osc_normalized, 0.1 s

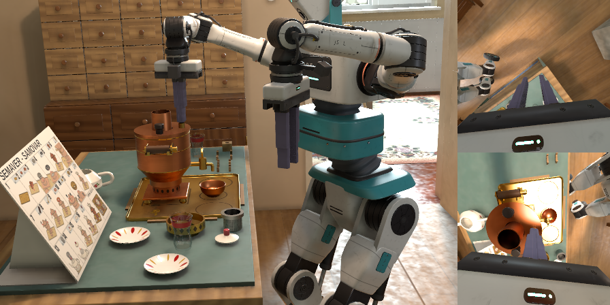R 481 -168 260, 0 0 -100, -70 72 0, 0. L 530 433 286, 0 0 -100, 87 50 0, 31. Base. Camera 1266 1472 675, -48 -83 -28, -86 51 -4

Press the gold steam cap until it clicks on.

[0.000, 0.000, -0.023, 0.000, 0.000, 0.000, 1.00, 0.000, 0.000, 0.000, 0.000, 0.000, 0.000, 0.51, 0.000, 0.000, 0.000]
